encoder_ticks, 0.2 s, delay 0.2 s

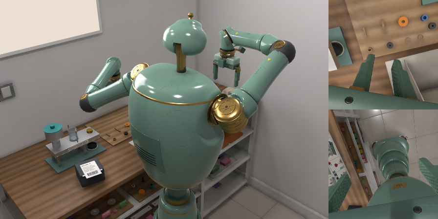R joints 125 9 -96 97 -90 104 -127, 347 26 476, 0 0 -100, 0 -100 0, 110. L joints -50 38 75 120 113 -134 90, 110 612 270, 5 13 -99, 90 -44 -1, 29. Torso joints 463. Base. Camera -807 -840 1113, 58 66 -48, 74 -67 -3
3472,2147,957,3154,1019,3228,605,110,1474,2482,2900,3410,3330,518,3067,29,463,0,0,2048

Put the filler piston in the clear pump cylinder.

3472,2147,957,3154,1019,3229,605,110,1599,2687,2695,3295,3284,608,3073,29,463,0,0,2048
